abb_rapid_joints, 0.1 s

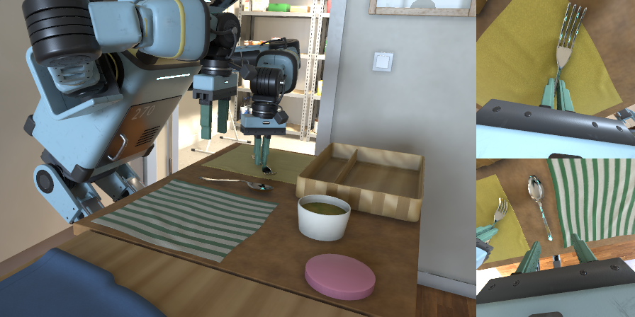R joints 149 52 -98 124 109 -91 75, 414 -211 930, 0 0 -100, -5 -100 0, 60. L joints 133 12 -101 101 97 -79 33, 455 -7 816, 0 0 -100, -81 -59 0, 7. Torso joints 296. Base. Camera 785 -975 1129, -36 89 -29, 92 39 5
T_ROB_R: MoveAbsJ [148.9,51.6,-98.0,124.4,109.4,-90.9,74.5], vmax, fine, tool0;
T_ROB_R: g_MoveTo 60.1;
T_ROB_L: MoveAbsJ [133.2,12.2,-101.2,100.7,97.4,-79.3,32.8], vmax, fine, tool0;
T_ROB_L: g_MoveTo 7.3;
Set_torso [296.0];
Set_base [0.0,0.0,0.0];

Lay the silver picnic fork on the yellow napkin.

T_ROB_R: MoveAbsJ [148.7,51.0,-98.0,124.4,109.2,-90.5,75.1], vmax, fine, tool0;
T_ROB_L: MoveAbsJ [134.9,13.4,-99.2,100.4,99.6,-81.6,30.3], vmax, fine, tool0;
T_ROB_L: g_MoveTo 0.0;
Set_base [0.0,0.2,0.0];
